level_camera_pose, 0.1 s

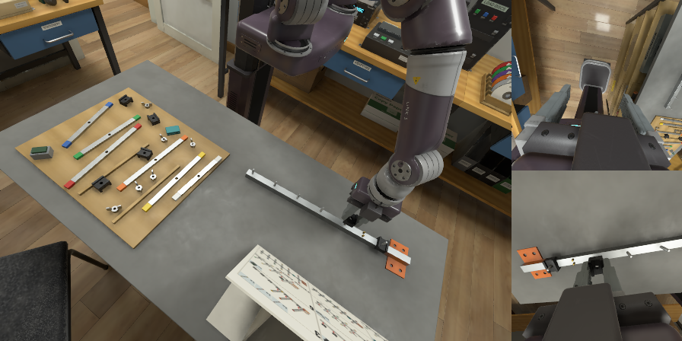R 331 519 246, 0 100 0, -88 0 48, 25. L 507 271 683, 0 100 0, -57 0 -82, 94. Base. Camera 593, 13 81 57, 99 -16 0
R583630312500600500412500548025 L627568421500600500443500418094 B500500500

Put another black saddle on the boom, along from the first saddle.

R584631311501600500412501548000
